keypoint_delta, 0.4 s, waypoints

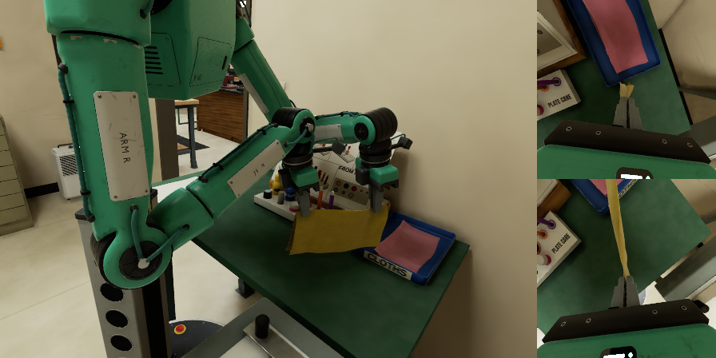R 104 324 609, 22 97 5, 24 0 -97, 2. L 290 324 651, 23 97 6, 23 0 -97, 2. Base. Camera 507, 2 38 93, 100 -6 0

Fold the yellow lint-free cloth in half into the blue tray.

R569501472499498510505498522 L559501513505498520499498508 B500500500
